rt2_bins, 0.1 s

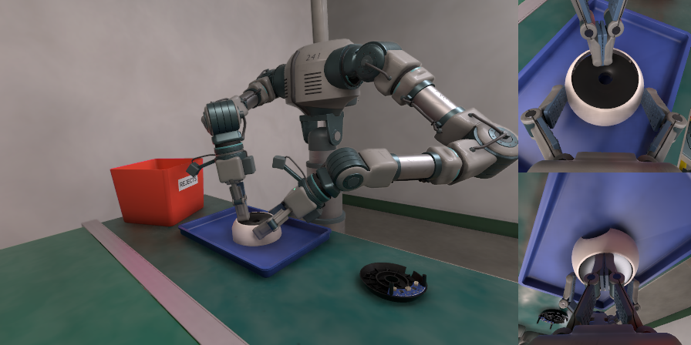R 468 177 54, -10 9 -99, -69 -72 1, 0. L 435 212 29, 47 -66 -59, -81 -58 0, 96. Camera 768 681 264, -56 -80 -19, -81 58 -6

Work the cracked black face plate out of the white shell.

0 128 128 125 128 128 128 255 129 127 127 128 128 128 0
